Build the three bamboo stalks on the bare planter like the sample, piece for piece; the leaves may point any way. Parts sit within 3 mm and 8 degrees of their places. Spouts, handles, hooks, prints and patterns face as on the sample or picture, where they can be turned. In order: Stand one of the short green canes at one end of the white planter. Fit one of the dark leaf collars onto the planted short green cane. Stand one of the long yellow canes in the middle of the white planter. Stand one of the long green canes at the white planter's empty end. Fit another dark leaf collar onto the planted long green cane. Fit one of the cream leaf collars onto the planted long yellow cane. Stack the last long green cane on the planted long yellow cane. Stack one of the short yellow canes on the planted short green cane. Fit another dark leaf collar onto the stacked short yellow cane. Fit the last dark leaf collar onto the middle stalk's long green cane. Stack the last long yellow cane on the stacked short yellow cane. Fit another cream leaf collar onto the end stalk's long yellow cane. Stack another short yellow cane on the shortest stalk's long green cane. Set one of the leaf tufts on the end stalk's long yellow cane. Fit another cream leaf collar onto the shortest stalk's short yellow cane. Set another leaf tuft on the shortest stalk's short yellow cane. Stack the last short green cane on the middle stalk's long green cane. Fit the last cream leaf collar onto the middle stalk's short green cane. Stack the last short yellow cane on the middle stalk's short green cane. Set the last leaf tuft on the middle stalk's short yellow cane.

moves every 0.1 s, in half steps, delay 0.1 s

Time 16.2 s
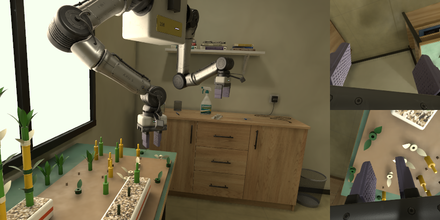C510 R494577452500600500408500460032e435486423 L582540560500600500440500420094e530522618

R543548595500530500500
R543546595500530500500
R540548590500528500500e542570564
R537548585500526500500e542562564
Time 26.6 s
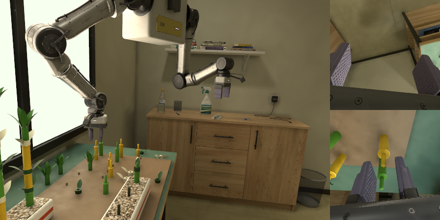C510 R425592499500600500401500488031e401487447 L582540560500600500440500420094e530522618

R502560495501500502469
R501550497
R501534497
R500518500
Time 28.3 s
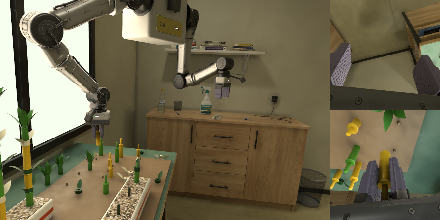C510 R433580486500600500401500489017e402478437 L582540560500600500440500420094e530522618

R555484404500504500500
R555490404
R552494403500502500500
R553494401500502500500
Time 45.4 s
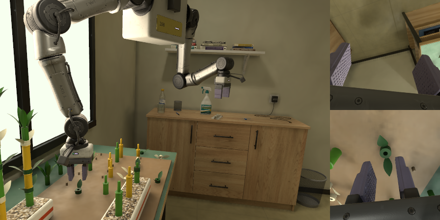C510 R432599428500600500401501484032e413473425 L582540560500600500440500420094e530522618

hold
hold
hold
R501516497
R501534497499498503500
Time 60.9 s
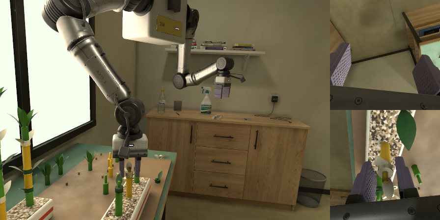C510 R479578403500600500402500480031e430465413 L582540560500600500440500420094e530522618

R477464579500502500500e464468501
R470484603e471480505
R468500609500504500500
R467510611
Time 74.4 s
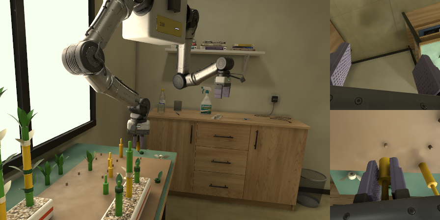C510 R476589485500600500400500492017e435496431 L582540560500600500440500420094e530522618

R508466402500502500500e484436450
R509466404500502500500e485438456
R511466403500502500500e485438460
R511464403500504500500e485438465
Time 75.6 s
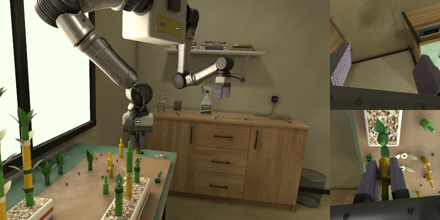C510 R481571426500600500400500497017e428464413 L582540560500600500440500420094e530521618

R502516487
hold
hold
hold
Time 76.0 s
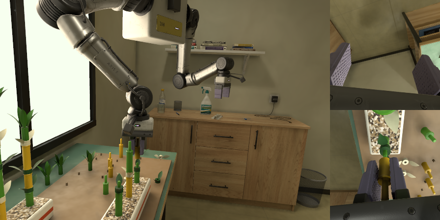C510 R482573424500600499400500497017e429465413 L582540560500600500440500420094e530521618

hold
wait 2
R500512500
R500524500
R501526502
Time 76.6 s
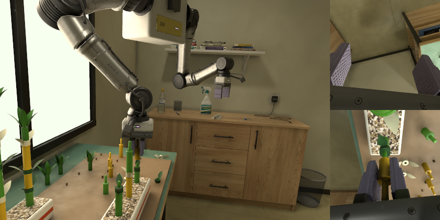C510 R482574424500600499400500497017e430466413 L582540560500600500440500420094e530521618

R500520500
R499520498
R498522501
R497522504
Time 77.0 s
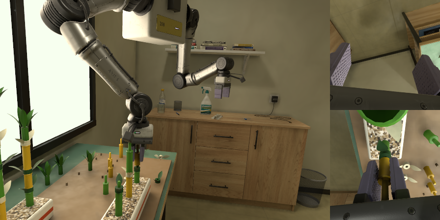C510 R482579424500600499400500497017e431469414 L582540560500600500440500420094e530521618

R497522504
R497518504
hold
R497510504
hold
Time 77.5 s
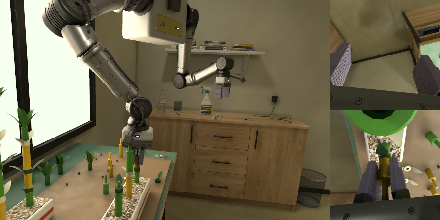C510 R482581425500600499400500497017e432471415 L582540560500600500440500420094e530521618

hold
R498504501
R500500500502500499511
hold
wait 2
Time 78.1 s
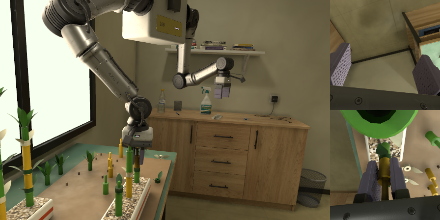C510 R482581424501600500400501497017e432470414 L582540560500600500440500420094e530522618

hold
hold
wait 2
R500476500
R500452504500498500500
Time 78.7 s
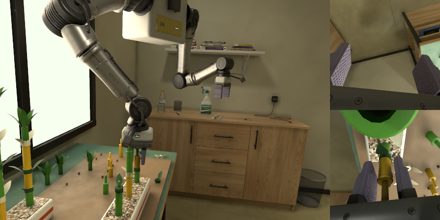C510 R482581425500600500400500497028e431469414 L582540560500600500440500420094e530521618

R497438524498490501500
R496440552500478500500e483468493
R496464577501470502500
R496490589501464502504
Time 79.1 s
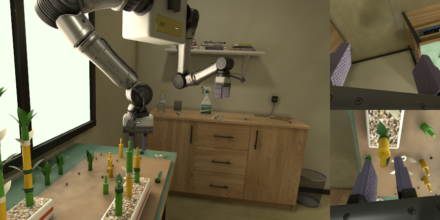C510 R481568432500600499401500486028e428464413 L582540560500600500440500420094e530522618

R495512596500462500500
R494520594502462499500
R494522594502462499500
R496524593500462500500
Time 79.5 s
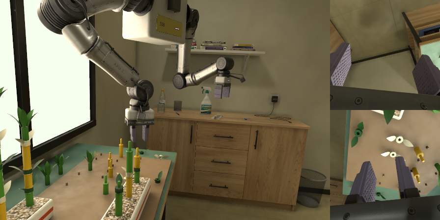C510 R480570449500600499407500463032e430469415 L582540560500600500440500420094e530522618

R495524591500462500500e535554518
R495524591501462502500
R495524591500462500500
R494524594500462500500
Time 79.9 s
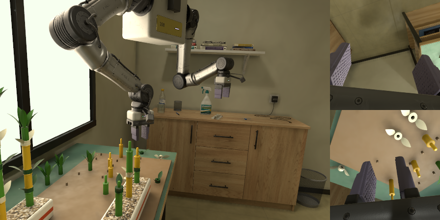C510 R479576472500600500424500435032e438484420 L582540560500600500440500420094e530522618

R494524594500462500500
R495524591501462502500e543558538
R495524591501462502500e546558543
R495524591500462500500e545558549
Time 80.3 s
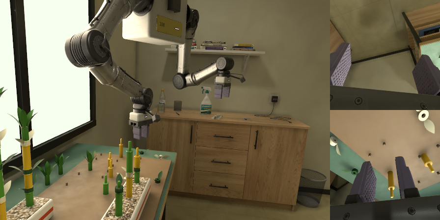C510 R478580489500600500442500418032e444494427 L582540560500600500440500420094e530522618

R493524592500462500500e543556554
R494524594500462500500e546554559
R495528591500462500500e545552562
R495536587500464500500e543548566
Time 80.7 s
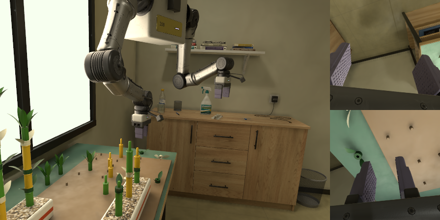C510 R477586509500600500468500405032e454506438 L582540560500600500440500420094e530522618

R495546578501468502500e539544568
R497554565501472502500e533536564
R498554542500482500500e521526550
R497546520500492500500e511514533
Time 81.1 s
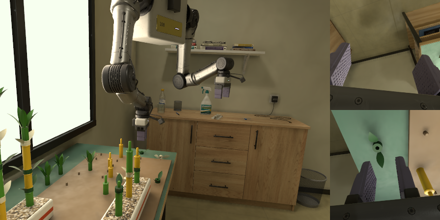C510 R476597527500600500494500400032e463517455 L582540560500600500440500420094e530522618

R498526505
hold
hold
hold
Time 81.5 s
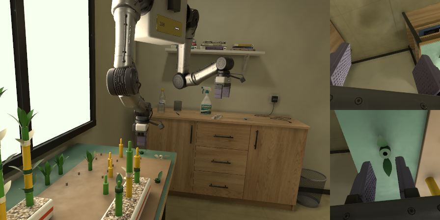C510 R476602529500600500495500400032e463518457 L582540560500600500440500420094e530522618

R502516499
R502534499502500499500
R500546500
R500548500500500500468
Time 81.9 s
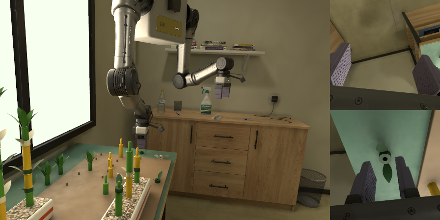C510 R476608529500600500495500400032e463519460 L582540560500600500440500420094e530522618

R500540500
R500528500e507506512
R500514500
hold
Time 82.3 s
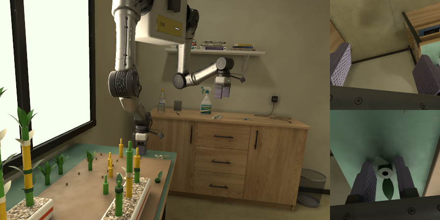C510 R476614529500600500495500400026e464520463 L582540560500600500440500420094e530522618

hold
hold
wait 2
R499478498500502500500
R500456491500504500500
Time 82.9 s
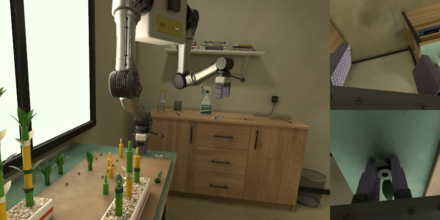C510 R476614529500600500495500400020e464520462 L582540560500600500440500420094e530522618

R501442463500512500500
R503438435500522500500e477464424
R505440413500530500500e470454416
R507446405500534500500e462448418
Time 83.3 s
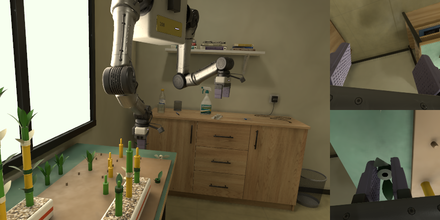C510 R476601519500600500483500401020e459513448 L582540560500600500440500420094e530522618

R505452404500536500500e456446424
R504456402499536498500e456442428
R506458401499536498500
R507456400500536500500
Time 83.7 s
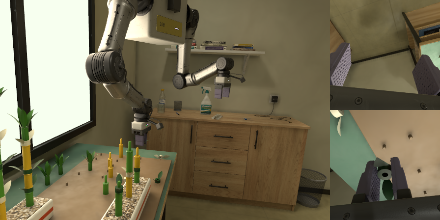C510 R477592501500600500461500408020e452504435 L582540560500600500440500420094e530522618

R506456401500536500500
R506458401500536500500
R504458402500536500500e464430454
R506458401498536501500
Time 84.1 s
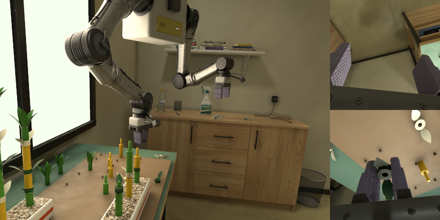C510 R479581477500600500436501424020e440486421 L582540560500600500440500420094e530522618

R506458401498534501500
R506458403500534500500
R506458401500536500500
R506458401500536500500
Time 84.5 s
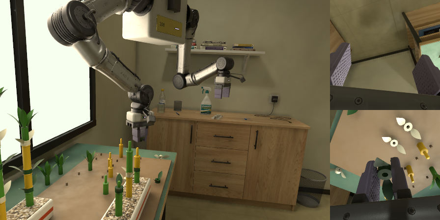C510 R480573459500600500420500440020e434475416 L582540560500600500440500420094e530522618

R505460404500534500500
R506462406500534500500
R505466409500534500500
R505474417500530500500
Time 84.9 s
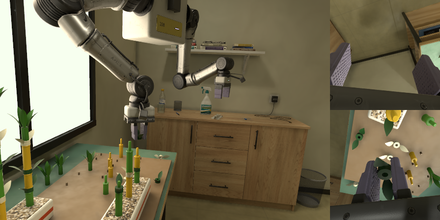C510 R481565438500600500407500463020e427462413 L582540560500600500440500420094e530522618

R504496441498522501500
R502514467498512501500e511500496
R502516487
hold
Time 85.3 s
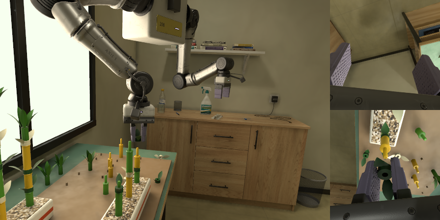C510 R482563425500600500402500480020e427458412 L582540560500600500440500420094e530521618

R497502499500500500500
hold
hold
hold
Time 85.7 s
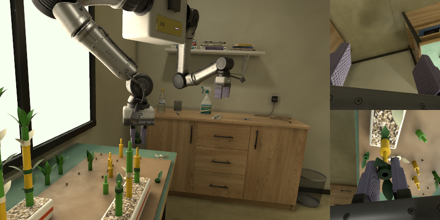C510 R482564424500600500402500480020e427458412 L582540560500600500440500420094e530521618

hold
R500512500
R498522501
R499524503
R500520500
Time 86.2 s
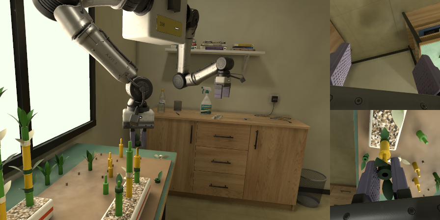C510 R482567425500600500402500480020e428460412 L582540560500600500440500420094e530521618

R502520499
R500520500
R500520500
R500520500
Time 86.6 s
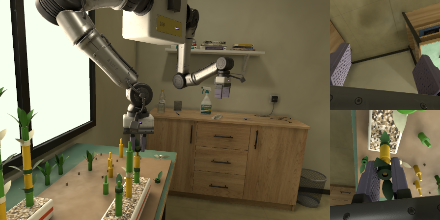C510 R482572425500600500402500480020e430463412 L582540560500600500440500420094e530521618

R500522500
R499520503
hold
hold
